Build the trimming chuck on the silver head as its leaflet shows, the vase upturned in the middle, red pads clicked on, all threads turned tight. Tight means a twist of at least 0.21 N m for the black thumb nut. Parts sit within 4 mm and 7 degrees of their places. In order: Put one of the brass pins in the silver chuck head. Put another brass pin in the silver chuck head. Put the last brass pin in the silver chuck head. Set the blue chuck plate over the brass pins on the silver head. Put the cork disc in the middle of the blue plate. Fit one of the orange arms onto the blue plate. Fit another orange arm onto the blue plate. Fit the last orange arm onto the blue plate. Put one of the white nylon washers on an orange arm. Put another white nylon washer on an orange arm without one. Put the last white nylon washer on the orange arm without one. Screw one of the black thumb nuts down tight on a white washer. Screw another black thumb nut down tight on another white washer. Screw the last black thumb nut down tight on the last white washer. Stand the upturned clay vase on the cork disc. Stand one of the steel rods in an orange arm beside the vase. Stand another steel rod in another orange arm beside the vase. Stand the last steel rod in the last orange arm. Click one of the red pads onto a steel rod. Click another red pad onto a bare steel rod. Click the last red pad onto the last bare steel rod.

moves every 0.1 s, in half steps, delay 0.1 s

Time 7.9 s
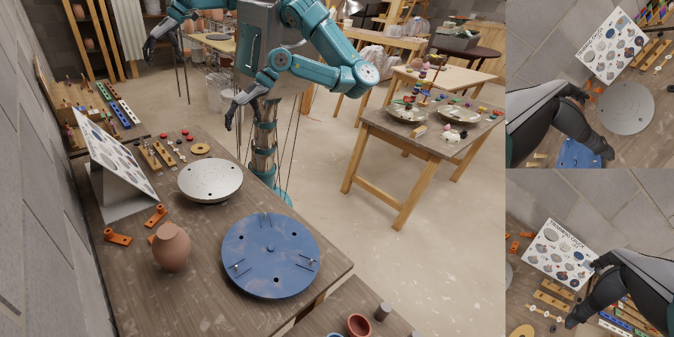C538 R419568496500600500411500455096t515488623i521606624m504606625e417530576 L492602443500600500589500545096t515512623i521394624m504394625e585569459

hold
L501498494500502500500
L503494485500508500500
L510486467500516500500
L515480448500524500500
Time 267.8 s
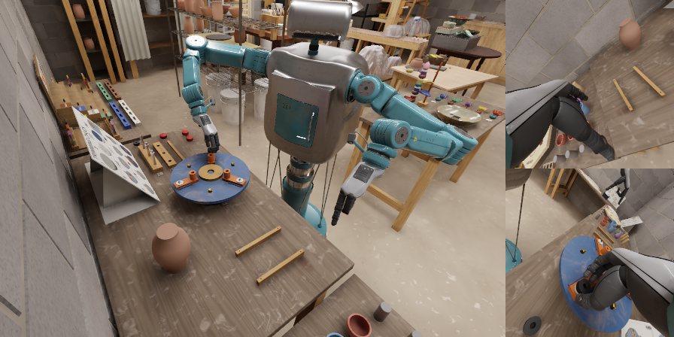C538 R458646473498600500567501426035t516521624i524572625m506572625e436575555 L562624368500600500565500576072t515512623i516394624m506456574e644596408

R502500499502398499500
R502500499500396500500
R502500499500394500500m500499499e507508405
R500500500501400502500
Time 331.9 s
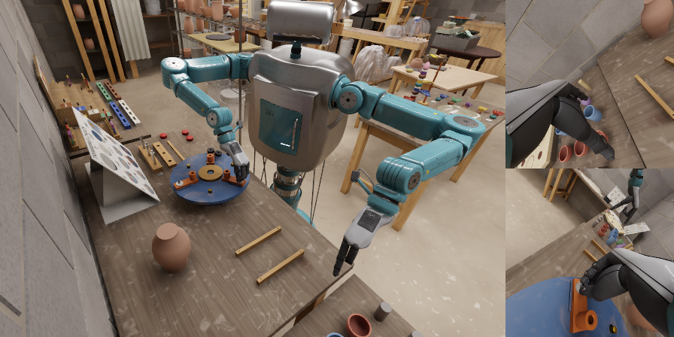C538 R489648428499600501547501412000t515539625i523555625m506551625e425582495 L558634339500600500565500576072t515512623i516394624m506456574e635583397

R500498497497596500500t501506497m500497498
R500500497497604500500t501507497i499495499m500496498
R500500497498606501500t501507498e554538432
R500500497500608500500
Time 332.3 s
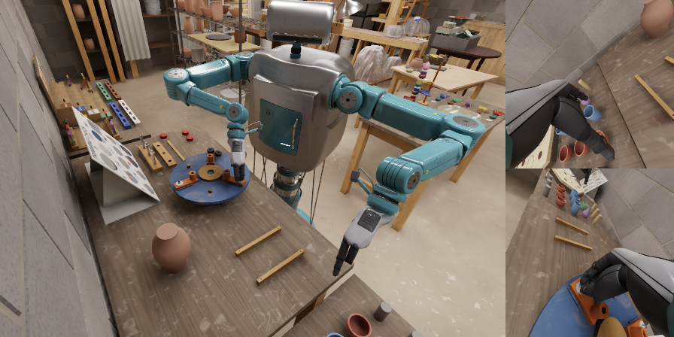C538 R489648428500600500478500402000t515540624i523551625m506549624e432592486 L558634339500600500565500576072t515512623i516394624m506456574e635584397

R500502497500608500500e573524425
R502504499501608502500t501507498e577490424
R502504499501608502500t502508497i500498499e578468428
R500502497501606502500t502509497m499497498e574476442
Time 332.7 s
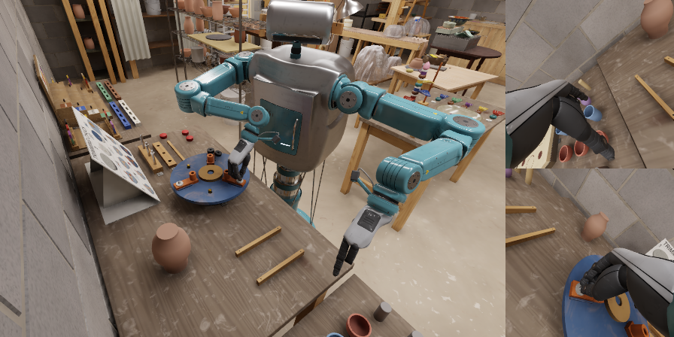C538 R489648428501600500416500446000t514541624i523551625m506549625e447591471 L558634339500600500565500576072t515512623i516394624m506456574e635584397

R499502498501592502500t502510497i500497499m499496498e561482457
R500504500501572502500t502510497i499497499e545478470
R500504500501544502500t502511496m500495497
Ri499496498
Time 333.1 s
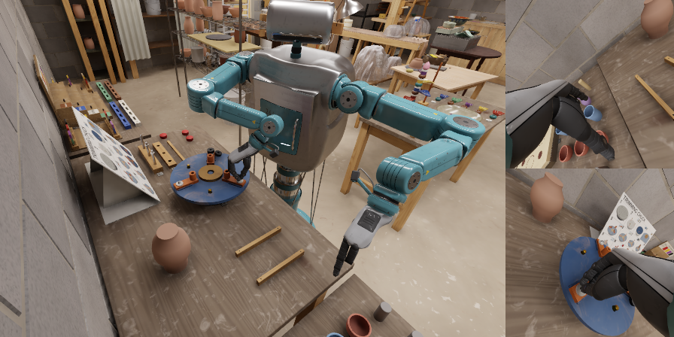C538 R489648427500600499400500503000t515543623i523551625m506550625e456588465 L558634339500600500565500576072t515512623i516394624m506456574e635584397

hold
hold
R500500500500500500500
hold
hold
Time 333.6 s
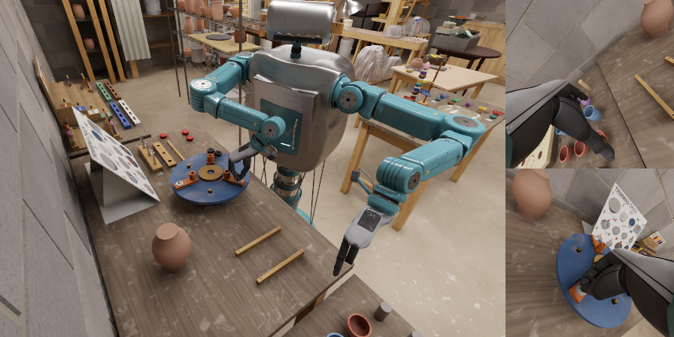C538 R489648428499600499400499507000t515543623i524551624m506550624e456588465 L558634339500600500565500576072t515512623i516394624m506456574e635584397

Rm499494497
hold
R500502500t501507497i499499499m500497498
R500504500502496499500t500495500i501508501m501508501
R500502500503486500500t500482501i501515501m500514501
R500494500503472500500t500479502i502518501m500517501
